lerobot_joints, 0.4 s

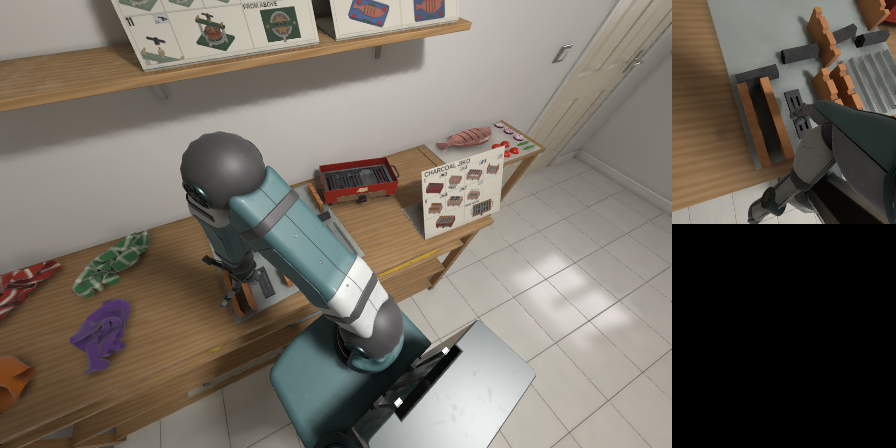R joints -22 37 129 3 88, 431 189 121, -10 61 -79, 43 -69 -59, 96, tips 15 -27 114, 21 121 115, 4 122 116. Torso joints 793. Base. Head -38 53. Camera -3 129 896, 47 -37 -80, -62 -79 0
{"j1.pos": -22.1, "j2.pos": 37.1, "j3.pos": 129.0, "j4.pos": 2.6, "j5.pos": 88.5, "grip.pos": 100, "thumb_x.pos": 14.6, "thumb_y.pos": -26.9, "thumb_z.pos": 114.1, "index_x.pos": 20.9, "index_y.pos": 121.0, "index_z.pos": 114.8, "middle_x.pos": 4.4, "middle_y.pos": 121.5, "middle_z.pos": 115.9, "t1.pos": 792.5, "forward.pos": 0.0, "left.pos": 0.0, "turn_left.pos": 0.0, "pan.pos": -38.1, "tilt.pos": 53.0}

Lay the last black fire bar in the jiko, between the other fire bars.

{"j1.pos": -23.5, "j2.pos": 39.9, "j3.pos": 128.0, "j4.pos": 1.0, "j5.pos": 90.0, "grip.pos": 100, "thumb_x.pos": 14.4, "thumb_y.pos": -27.6, "thumb_z.pos": 113.8, "index_x.pos": 20.8, "index_y.pos": 121.0, "index_z.pos": 114.8, "middle_x.pos": 4.4, "middle_y.pos": 122.3, "middle_z.pos": 115.4, "t1.pos": 792.5, "forward.pos": 0.0, "left.pos": 0.0, "turn_left.pos": 0.0, "pan.pos": -38.0, "tilt.pos": 53.0}
